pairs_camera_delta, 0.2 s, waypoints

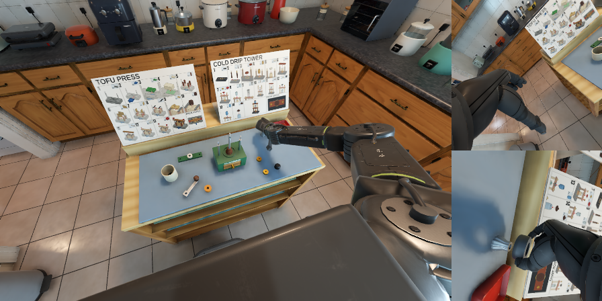R 212 -126 834, 46 -13 88, -81 -48 35, 26, tips 13 17 104, 13 74 106, 5 37 53, -9 36 47, -18 35 43. L -547 125 252, 0 58 81, 29 78 -56, 81, tips 13 10 103, 18 -89 104, 3 -89 105, -11 -90 102, -24 -88 86. Base. Head -17 54. Camera 1464, 0 -58 -81

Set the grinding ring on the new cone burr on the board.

R: position x=+5 y=+12 z=+8 grip=-15 thumb thumb_x=+1 thumb_y=+21 thumb_z=-6 index index_x=+1 index_y=-20 index_z=-1 middle middle_x=+0 middle_y=+0 middle_z=+0 ring ring_x=+0 ring_y=+0 ring_z=+0 little little_x=+1 little_y=-1 little_z=+0 | L: position x=+0 y=+1 z=+0 rotation rx=+0.1 ry=+0.0 rz=+0.0 | base forward=+0 left=+0 turn_left=+0.0 | head pan=+0.2 tilt=-0.1
